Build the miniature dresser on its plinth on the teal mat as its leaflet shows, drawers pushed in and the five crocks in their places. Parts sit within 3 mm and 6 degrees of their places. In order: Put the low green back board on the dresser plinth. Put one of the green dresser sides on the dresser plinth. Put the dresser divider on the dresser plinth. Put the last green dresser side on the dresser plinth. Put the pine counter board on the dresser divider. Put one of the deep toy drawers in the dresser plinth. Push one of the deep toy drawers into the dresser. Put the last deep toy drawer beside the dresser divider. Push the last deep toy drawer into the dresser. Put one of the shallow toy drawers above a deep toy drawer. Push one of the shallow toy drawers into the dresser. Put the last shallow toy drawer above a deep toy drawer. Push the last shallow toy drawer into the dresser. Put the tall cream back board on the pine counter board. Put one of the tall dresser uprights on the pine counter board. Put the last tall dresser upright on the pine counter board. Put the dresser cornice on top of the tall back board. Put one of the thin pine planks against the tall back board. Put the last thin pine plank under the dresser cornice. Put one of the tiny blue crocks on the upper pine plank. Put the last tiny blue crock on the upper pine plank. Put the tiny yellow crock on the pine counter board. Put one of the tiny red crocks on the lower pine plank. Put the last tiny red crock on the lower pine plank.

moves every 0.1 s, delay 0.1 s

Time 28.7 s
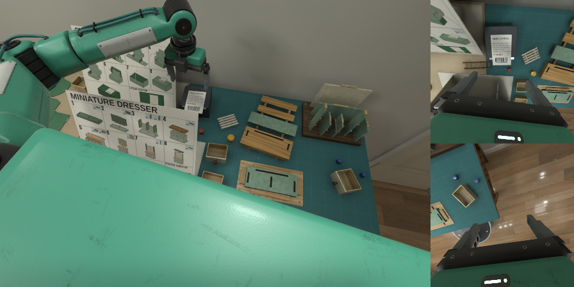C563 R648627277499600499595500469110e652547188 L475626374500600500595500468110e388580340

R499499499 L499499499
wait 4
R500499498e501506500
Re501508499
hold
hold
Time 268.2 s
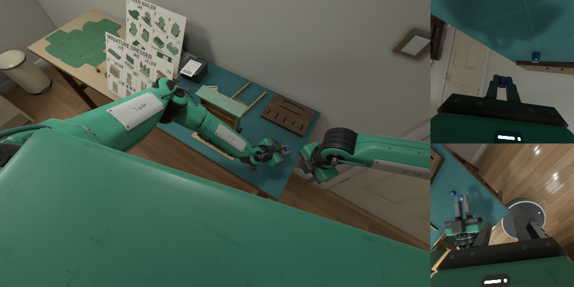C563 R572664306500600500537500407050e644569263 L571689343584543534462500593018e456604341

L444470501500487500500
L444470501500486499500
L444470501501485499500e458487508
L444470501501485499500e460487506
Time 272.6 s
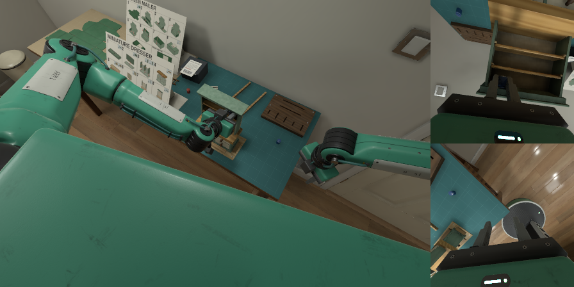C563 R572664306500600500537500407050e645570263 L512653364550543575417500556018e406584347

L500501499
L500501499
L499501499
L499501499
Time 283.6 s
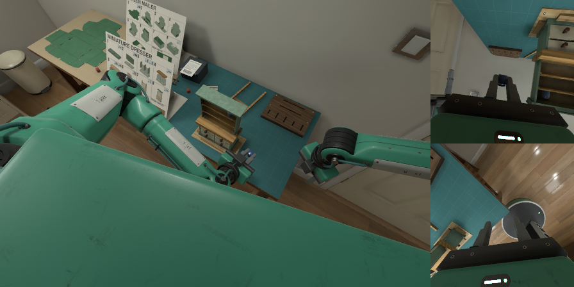C563 R572664306500600500537500407050e645569263 L523660328559543568424500565018e422602343

L444488533500494499500e443470501
L446489535500494499500e441471495
L446489535500495500500e434474484
L447489534501496500500
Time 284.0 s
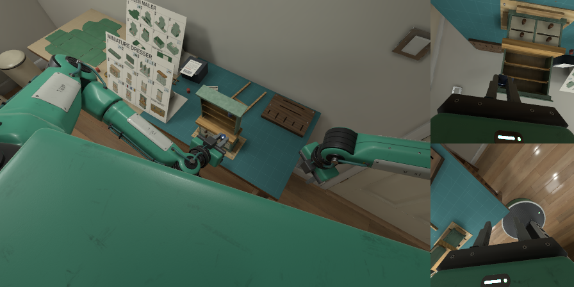C563 R572664306500600500537500407050e645569263 L499655343553543573419500559018e395589340

L452491531501497500500
L460492528500497500500
L475495524
L490498521500499500500
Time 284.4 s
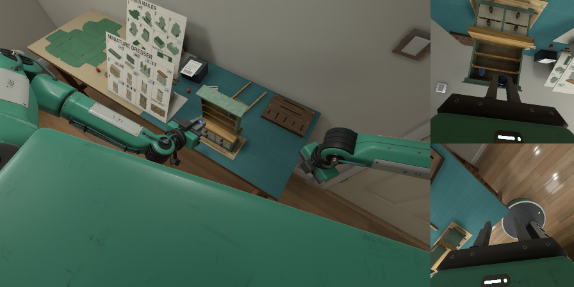C563 R572664306500600500537500407050e645570263 L482653356551543575417500556018e378579333

L502500520
L507501518
L506500510e510499507
hold
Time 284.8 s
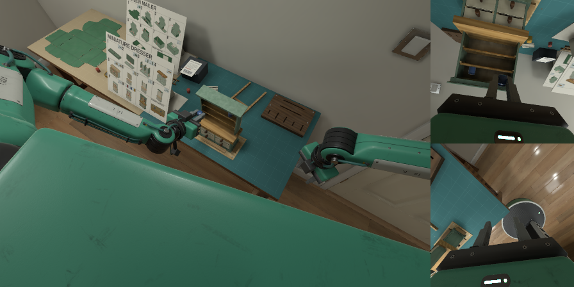C563 R572664306500600500537500407050e645570263 L483653364550543575417500555018e379577334

L500499498
hold
hold
hold
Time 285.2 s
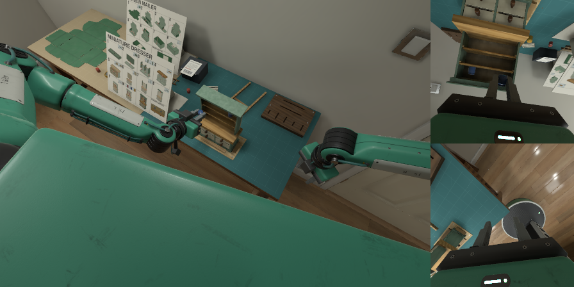C563 R572664306500600500537500407050e645570263 L484653364550543575417500555018e380577335

L501500499
hold
hold
hold
L505500506
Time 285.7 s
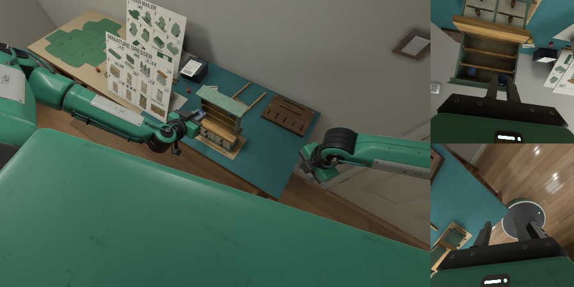C563 R572664306500600500537500407050e645570263 L484653363550543575417500556018e380577335

L511500514
L514500519
L515500520500499500500
L514500519
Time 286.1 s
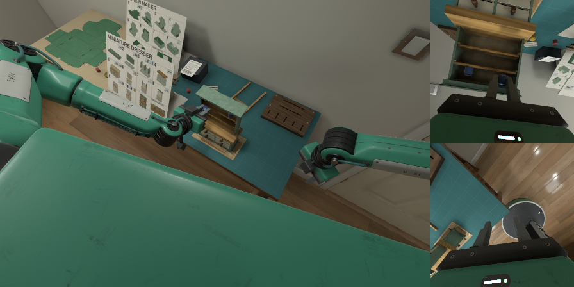C563 R572664306500600500537500407050e645570263 L489654371550543575416500555018e385578338

L512500516e515498510
L508501512
L506502508
L503501504
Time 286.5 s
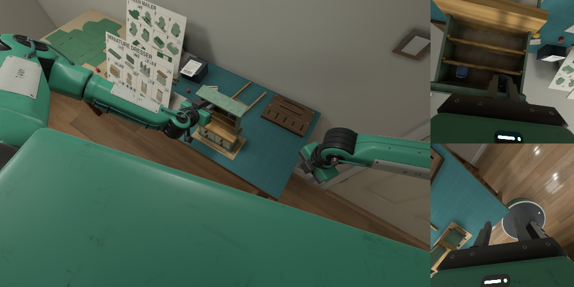C563 R572664306500600500537500407050e645570263 L493655378549543575416500555018e390578341

hold
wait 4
L500500499
L499501499
L499501499
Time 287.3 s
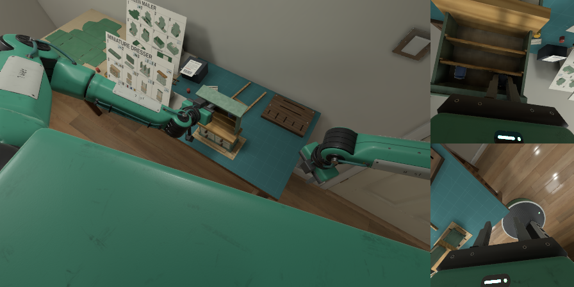C563 R572664306500600500537500407050e645570263 L494655378549543575416500555018e390578341

L500501499
L500501499
L500501499
L500499499
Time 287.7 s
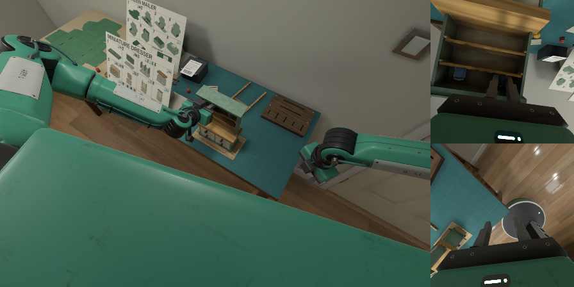C563 R572664306500600500537500407050e645570263 L494656378550543576416500555018e390578341

hold
hold
hold
hold
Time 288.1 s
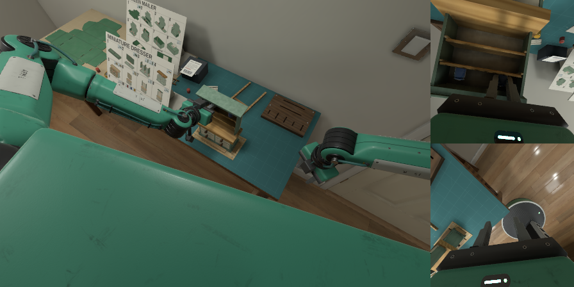C563 R572664306500600500537500407050e645570263 L494656378550543575416500555018e390578341

hold
L499499499
L499498499
L499498500
L498498500
L498499500
L500500499
